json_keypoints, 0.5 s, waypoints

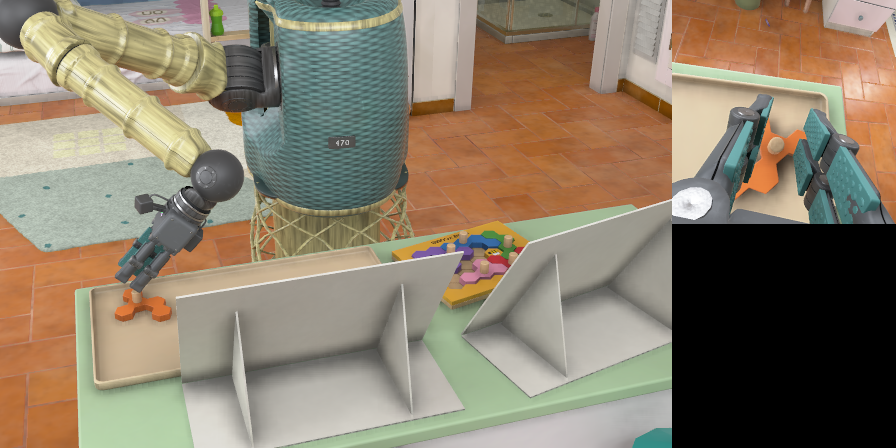R 645 -422 81, -3 -67 -74, -100 4 0, 32. Camera 1956 -236 853, -87 11 -47, 13 99 -2
{"arm": {"points": [648.4, -341.8, 170.1, 670.8, -423.5, 81.3, 619.3, -421.4, 81.3]}}

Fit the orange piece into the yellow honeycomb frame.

{"arm": {"points": [647.6, -352.0, 142.2, 670.1, -433.7, 53.3, 618.6, -431.7, 53.4]}}
